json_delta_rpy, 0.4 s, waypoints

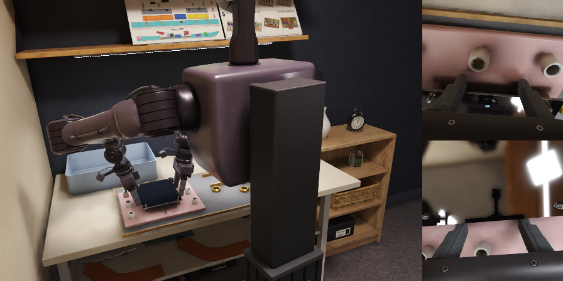R 499 30 825, 3 25 -97, 99 -14 -1, 69. L 523 198 825, -4 -25 -97, 99 -14 0, 71. Base. Camera -625 459 1459, 83 -44 -34, -48 -88 -4

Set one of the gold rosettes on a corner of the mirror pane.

{"right": {"position": {"x": -2.4, "y": -10.2, "z": 23.8}, "rotation": {"roll": -0.1, "pitch": 0.0, "yaw": -0.6}}, "left": {"position": {"x": 0.9, "y": 6.0, "z": 18.4}, "rotation": {"roll": 1.1, "pitch": -0.3, "yaw": -0.2}}}
